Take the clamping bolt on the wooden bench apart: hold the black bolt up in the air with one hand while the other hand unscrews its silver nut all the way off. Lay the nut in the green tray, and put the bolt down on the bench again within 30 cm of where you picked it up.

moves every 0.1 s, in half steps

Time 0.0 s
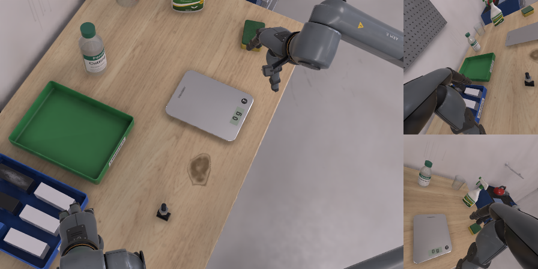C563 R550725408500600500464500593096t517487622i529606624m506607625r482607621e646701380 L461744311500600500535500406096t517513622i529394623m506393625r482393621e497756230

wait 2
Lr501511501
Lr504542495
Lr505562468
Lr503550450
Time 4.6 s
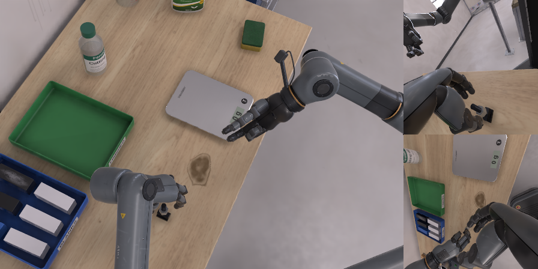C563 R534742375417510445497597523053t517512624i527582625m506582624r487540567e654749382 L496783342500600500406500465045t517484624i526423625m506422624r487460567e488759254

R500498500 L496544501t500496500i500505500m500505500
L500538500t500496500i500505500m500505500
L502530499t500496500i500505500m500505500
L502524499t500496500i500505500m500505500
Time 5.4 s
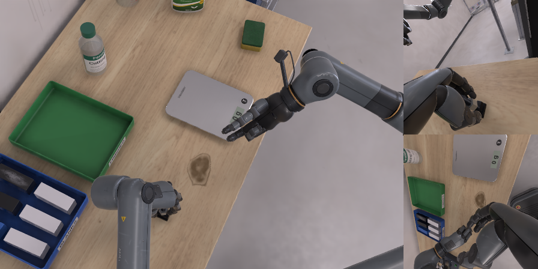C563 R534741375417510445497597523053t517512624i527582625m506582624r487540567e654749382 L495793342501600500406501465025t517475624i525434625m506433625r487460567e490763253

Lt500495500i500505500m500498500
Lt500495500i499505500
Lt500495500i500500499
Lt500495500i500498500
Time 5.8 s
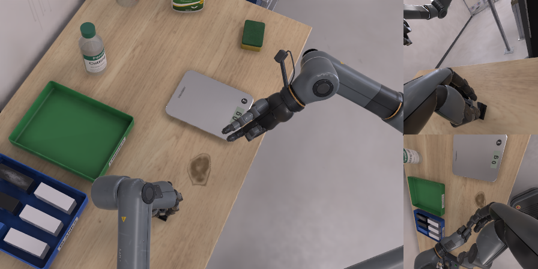C563 R534741375417510445497597523053t517512624i527582625m506582624r487540567e654749382 L495793342500600500406501465017t517469624i525439625m506432625r487460567e490763253

Lt500499500i500502500m500501500
Lt501491497i499507499m500505499r500500498
Lt501487496i499509498m500507498r500500497
Lt501488496r500500497
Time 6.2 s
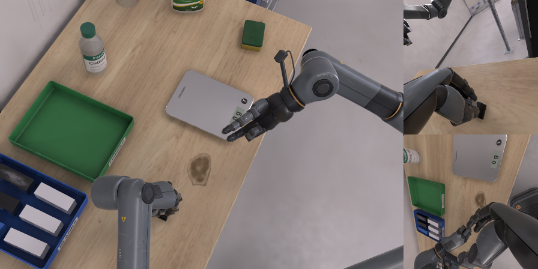C563 R534741375417510445497597523053t517512624i527582625m506582624r487540567e654749382 L495793342500600500406501465012t517466623i525440625m506434624r487460566e490763253

Lt501487495i499508497m500506498r500500497
Lt502484494i499510496m500507497r500500497
Lt502483493r500500497
Lt502482493i499511496m500509496r500500497
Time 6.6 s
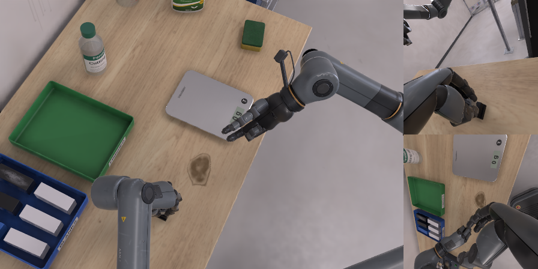C563 R534741375417510445497597523053t517512624i527582625m506582624r487540567e654749382 L495793342501600500406501465010t517465623i525441624m506435624r487460561e490763253

Lm500509497r500500497
L500492500
L500464500500498500500t503482494r500499498
L500434506501492502500
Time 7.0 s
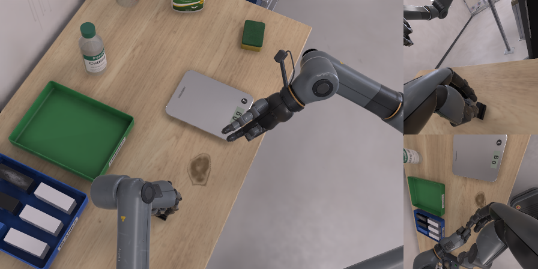C563 R533741375417510445497597523053t517512624i527582625m506582624r487540567e654749382 L495790342501600500407501464010t516465623i525442624m506435624r487459558e490762253

L499420530509470508500
L497426556519444513500t503479492i499512496m500510496r500499499
L489444573531428513500t504477490i499513495m500512495
L481460579544424513500t504474488i499515494m500513494r500499499
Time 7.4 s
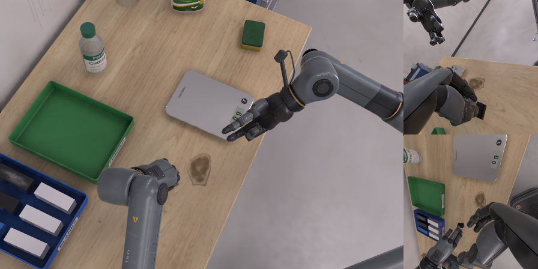C563 R534741375417510445497597523053t517512624i527582625m506582624r487540567e654749382 L494776351493599508420499439009t517464623i525442624m506435624r487458557e489759253

L480466576557434513500t504474489
L481462567566446515500t504475489
L488456554572462515500
L493452544574476514500
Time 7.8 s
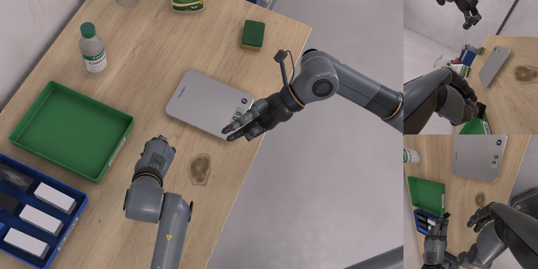C563 R533741375417510445497597523053t517512624i527582625m506582624r487540567e654749382 L489767369471584546456530416009t517464623i524442624m506435624r486457556e496770247

L500452534574492514500
L506454525572502515500
L513460515566514515500
L518462509559522515500
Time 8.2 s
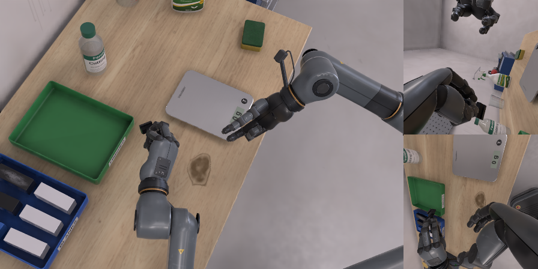C563 R534741375417510445497597523053t517512624i527582625m506582624r487540567e654749382 L490756376465548580450563441009t517464623i524442624m506435624r486457556e508782243

L513470502545520511500
L508482498527516506500e410328455
L506490498518514505500
L510490499516514505500
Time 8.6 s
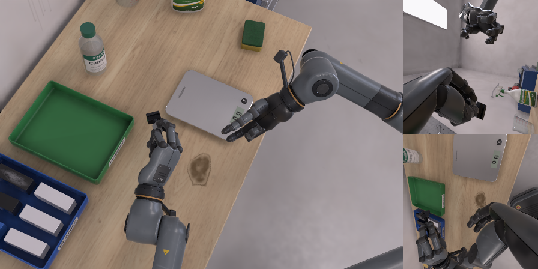C563 R533741375417510445497597523053t517512624i527582625m506582624r487540567e654749382 L492751376473527593441571463009t517464623i524442624m506435624r486457556e493752234

L512488498516516505500
L512486498516516505500
L511486496516518505500e487476519
L518482492523532507500e481464533
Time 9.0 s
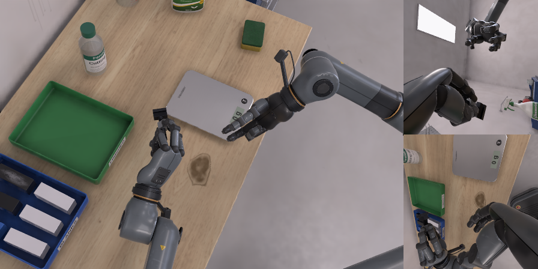C563 R534741375417510445497597523053t517512624i527582625m506582624r487540567e654749382 L495748376484514598435572478009t517464623i524442624m506435624r486457556e489741237

L529478485530550514500
L533478477528562516500
L531482473524568516500
L530486469517570515500
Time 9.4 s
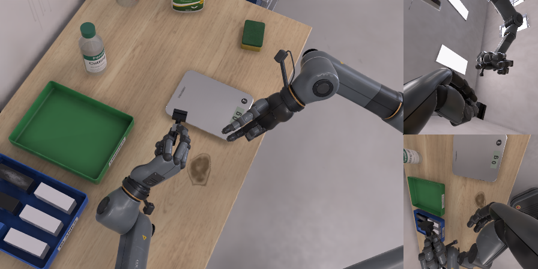C563 R534741375417510445497597523053t517512624i527582625m506582624r487540567e654748382 L503743372527494596428565524009t517464623i524442624m506435624r486457556e484735249

L528490468509570516500
L526494469503568516500
L523494472501564516500
L520494477500554513500
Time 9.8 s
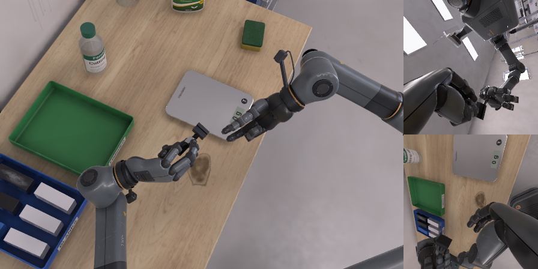C563 R533741375417511445497597523053t517512624i527582625m506582624r487540567e654748382 L510742364570496571442556560009t517464623i524442624m506435624r486457556e482742263

L515496483501542510500
L510496491500526506500
L505496496
hold
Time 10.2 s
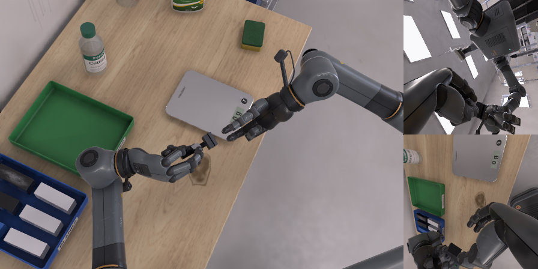C563 R534741375417510445497597523053t517512624i527582625m506582624r487540567e654748382 L512741361583501555453553570009t517464623i524442624m506435624r486457556e482744270

hold
hold
hold
R487492492501500502500t500505500i500495500m500495500 L500500500503502497500
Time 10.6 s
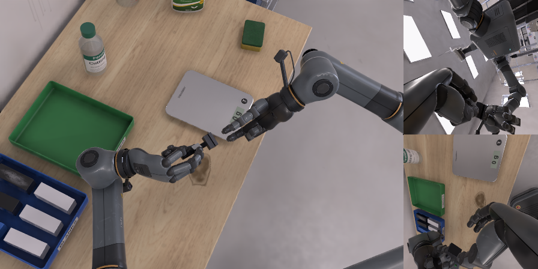C563 R533741375417510445497597523053t517512624i527582625m506582624r487540567e654748382 L513741361583500555453553570009t517464623i524442624m506435624r486457556e482744270

R471484482 L500500500505504494500
R464484478t500505500i500495500m500495500 L500500500506504492500
R466488477502498499500t500504500i500495500m500495500 L500502500506502492500
R471490480t500504500i500495500m500495500 L500500500503502495500
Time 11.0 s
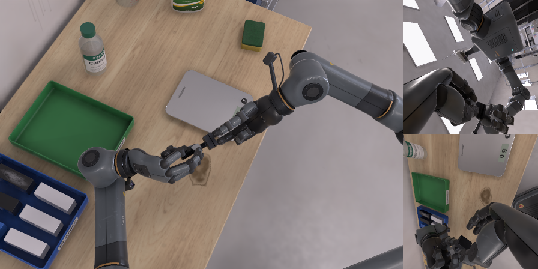C563 R526738370417510445496597524040t517518624i526575625m506575624r487540567e648746382 L512742361584494553458553573009t517464623i524442624m506435624r486457556e482746272

R475494481501500502500t500504500i500495500m500495500
R481498485t500504500i500495500m500495500
R484498488t500504500i500495500m500495500
Rt500504500i500495500m500495500 Lt504476490m500513494
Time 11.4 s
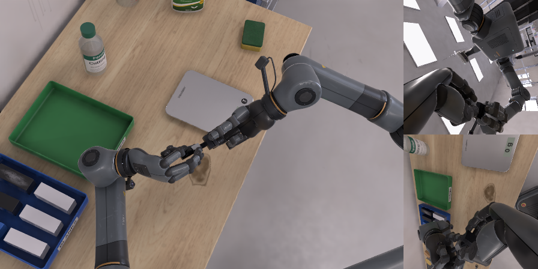C563 R522738367417510445495597524029t517523624i525568625m506568624r487540567e644745382 L512741361585494553458553574009t517464623i524442624m506435624r486457556e482747272

R497500499t500505500i500495500m500495500
Rt500505500i500495500m500498500
Rt500505500i500501500m500501500
Rt500505500i500501500
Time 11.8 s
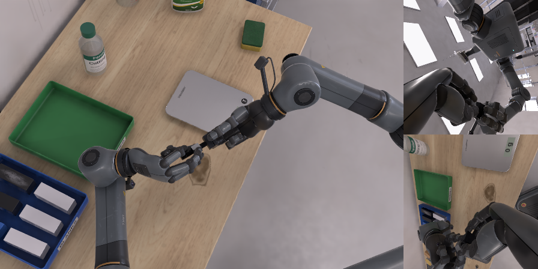C563 R522738367417510445496597524021t517528624i525566625m506566625r487540567e643745381 L512741361585494553458553574009t517464623i524442624m506436624r486457556e482747272

Rt500505500
Rt500505500
Rt500505498i500496499m500497499
Rt501515495i499490497m500492497r500500498
Rt503525490i499485495m500487495r500500497
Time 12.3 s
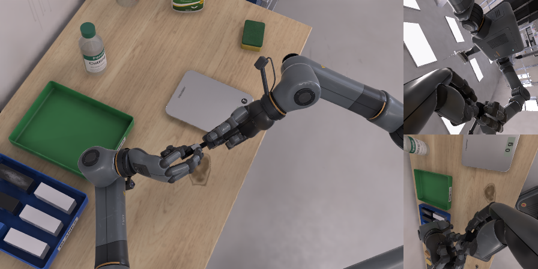C563 R522738367417510445495597524017t517532623i525566625m506566624r487540566e643745381 L512741361585494553458553574009t517464623i524442624m506436624r486457556e482747272

Rt503528489i499484495m500486495r500500497
Rm500487495r500500497
Rr500500497
Rr500500497
Rr500500497
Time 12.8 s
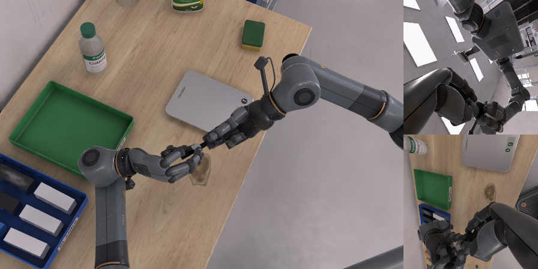C563 R521738367417510445496597524016t516533623i525565624m506565624r487540561e643745381 L513741361585494553458553574009t517464623i524442624m506436624r486457556e482747272

hold
Rt504527488r500501497
R497500497
R494500495
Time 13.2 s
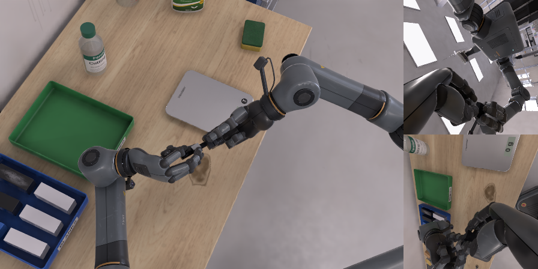C563 R521738367417510445496597524015t517533623i525566624m506566624r487541558e643745381 L512741361585494553458553574009t517464623i524442624m506436624r486457556e482747272

R494498495t504526489r500501499
hold
hold
hold
R496500495
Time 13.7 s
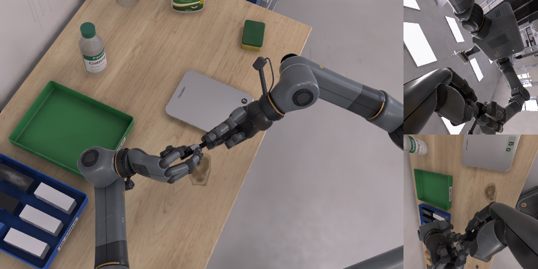C563 R521738367417510445496597524015t517533623i525565624m506565624r487542557e643744381 L512741360585494553458553574009t517464623i524442624m506436624r486457556e482747272

R494500494
R494498494
Rt503521491i499485495m500489496r500501500
hold
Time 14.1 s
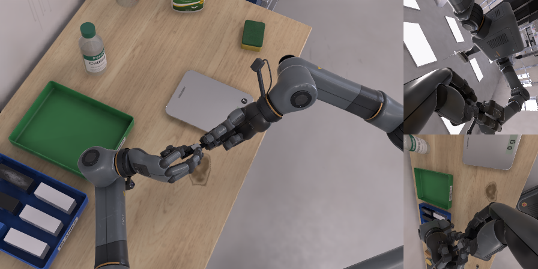C563 R520738366417510445496597524007t517538621i525563624m506562623r486542557e642744381 L512741361585494553458553573009t517464623i524442624m506436624r486457556e482747272

L502500499
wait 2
Lt503482493i499512496m500510496
R500500500497500499500 L500500500503500501500t501494498i500504499m500503499
R500498500495500497500 L502500499505500503500t500501500i500499500m500499500
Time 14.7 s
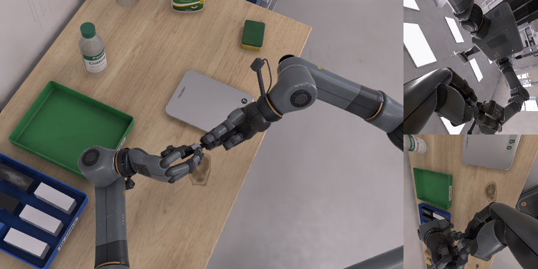C563 R520738366417510445496597524007t517538622i525562624m506562623r486543557e642744381 L512742361585494553458553574010t517465623i524442625m506435624r486457556e482747272

R500498500495500497500 Lt500501500i500499500m500499500
R500498500495500497500 L500500500503500503500t500501500i500498500m500498500
R501498497490500495500 L500500500508500506500t500501500i500498500m500498500
R500500500474500483500 L500498500522500516500t500506500i501493500m500494500r500501502
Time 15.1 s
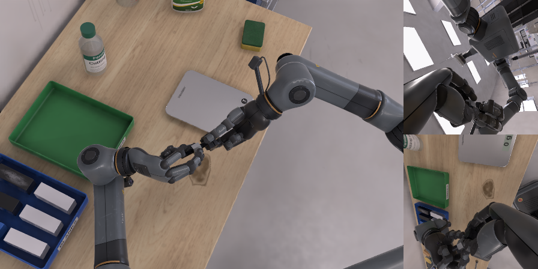C563 R520738366418510444501599516007t517538622i525562624m506562623r486543557e641744381 L513742361585494553456546577015t517467623i525439625m506432624r486457556e482747273

R498500501452500469500 L502496499538498528500t500513500i501487500m500489500r500501505
R499502503431500455500 L501496502557498541500t500513500i501487500m500489500r500502506e495474510
R498504501415498445500 L501496502570496549500m500495500r500502506
R498504501408498441500 L500494500576496554500m500500501r500501505
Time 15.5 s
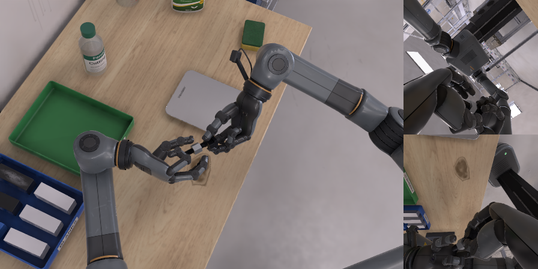C563 R520738367421507439535587465007t517538622i525562624m506562624r486543557e629742378 L513741361585497553447494585040t517481623i526425625m506422624r487460563e481742274

R499504498405498440500e428486471 L499494498578496553500m500503500r500500504
R501504496406500442500e442488474 L499494498576496554500
R502502499405502440500 L502494499578496553500
R502502499408502441500 L503494497577496551500m500501500
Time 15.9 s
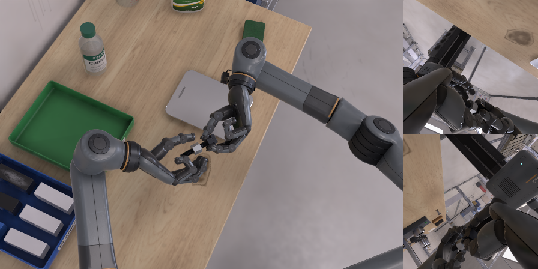C563 R520739366422499437561522424007t517538622i525562624m506562624r486543557e616741371 L512740361584499554460431560040t517481623i526425625m506424624r487460566e481735267

R501504497406500442500 L501496497575496550500
R502504493406500442500 L501496497566498544500
R504504492408500441500 L501496497558500538500
R505502496407500439500 L504498499556500537500
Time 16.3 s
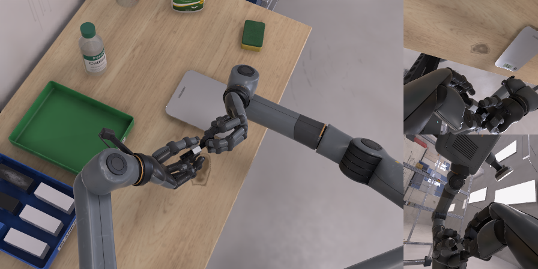C563 R520740365420492440553444437007t517538622i525562624m506562624r486543557e614755365 L512740361583500555488402518040t517481623i526425625m506425624r487460566e483727253

R506500498408500441500 L504500501556500537500
R505498496407502439500 L501498497564500543500
R505498494407502439500 L499498496574498548500
R506496494405502440500e585594450 L499498496578498549500
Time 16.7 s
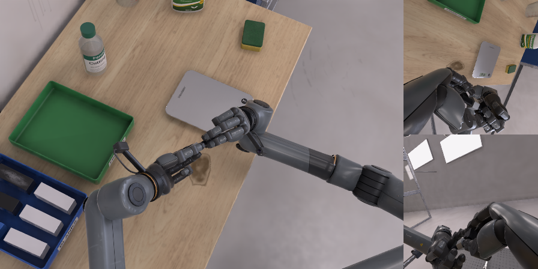C563 R520739365416491447515401493007t517538622i525562624m506562624r486543557e629778358 L512740361583499555520407468040t517481623i526425625m506425624r487460567e487740242

R505496494406502442500 L501496497576500549500
R505496494407502439500 L501498497577500551500
R503494497415500443500 L501498497571498547500e554600479
R503496497445502465500 L502498499545498530500
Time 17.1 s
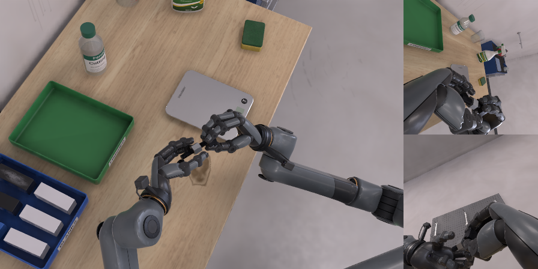C563 R521738365413495451475419553007t517538622i525562624m506562623r486543557e645791349 L512739360583500556547448429040t517481623i526425625m506425624r487460567e497762236

R503498495479502488500t504521491
R499500498 L501502502503500501500
hold
hold
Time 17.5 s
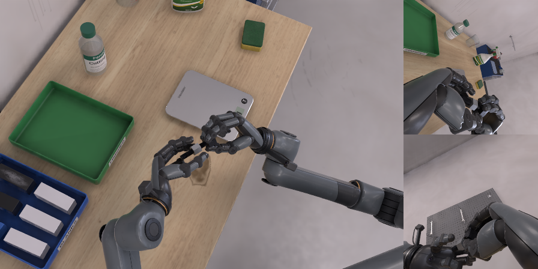C563 R521739365413495452473422557007t517538622i525562624m506562623r486543557e646792348 L512739360583500556549451427040t517481623i526425625m506425624r487460566e499765236

hold
hold
R502496499 L502498499
hold
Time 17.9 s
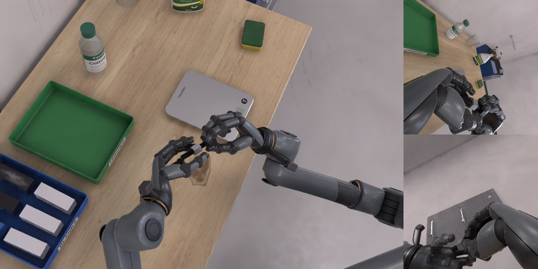C563 R521738365413495452473422556007t517538622i525562624m506562623r486543557e646792348 L513739360583500556549451428040t517481623i526425625m506425624r487460567e498765236

hold
hold
R501498497500504500500 L498498501t500496500i500505500m500505500
R499498498500506500500 L497498503500502500500
Lt500496500i499505500m500505500
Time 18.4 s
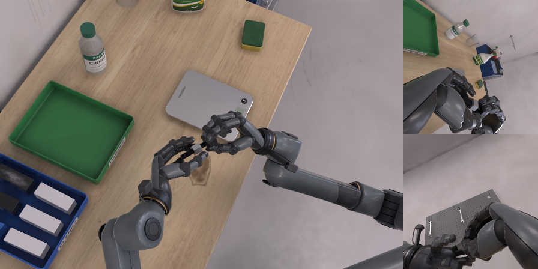C563 R521738365412495453474422557007t517538622i525562624m506562623r486543557e646792347 L512739360583500556548451427036t517480623i526428625m506428624r487460566e498765236

R500500500 Lt500497500i499505500m500505500
Lt500497500i499505500m500505500
Lt500497500i499506500m500505500
Lt500497500i499506500m500505500
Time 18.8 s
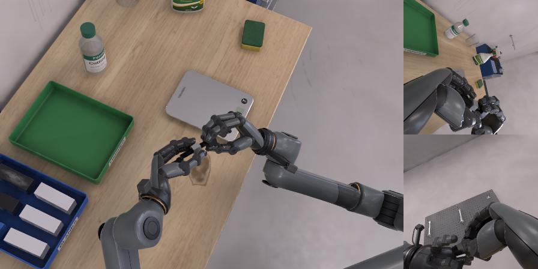C563 R521738365411495454475422557007t517538622i525562624m506562623r486543557e646793347 L512739361584500555548451427024t517475623i525435625m506435624r487460566e498765236

Rt504520492m500489494 Lt500497500i499506500m500505500
Lt500496500i500500499m500505500
Lt500496500i500499499m500499500
Lt500496501m500499500
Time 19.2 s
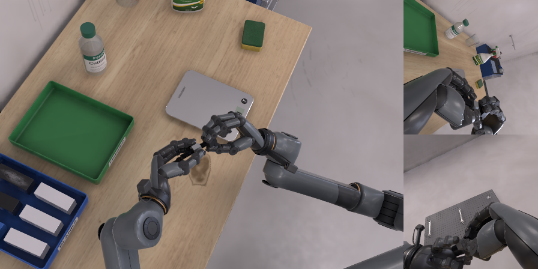C563 R521738365411495454475422557007t518537622i525562624m506561623r486543557e646793347 L512739361583500555548451427018t517472623i525437625m506439625r487460566e498765236

Lt500496500
Lt500495500
Lt500498499m500502499
Lt501488496i500506498m500507497r500500499
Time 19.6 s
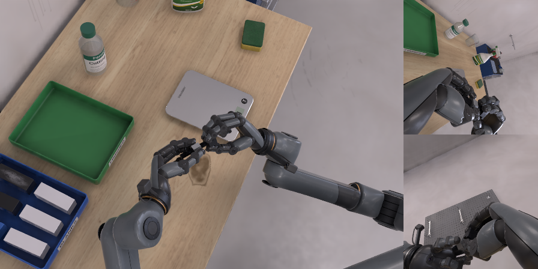C563 R521738365411495454475422557007t518537622i525562624m506561623r486543557e646793347 L512739361584500555548451427016t517468624i525436624m506437625r487460566e498765236

L500500500499500498500t502478492i499511497m500512495r500500497
R502500499506500505500 L500500500494500495500t503472488i499514495m500515493
R502500499511500507500 L499500498487500493500t503473489m500515493r500500497
R500500500514500510500t502521492m500491496 L497500499485500492500r500500497
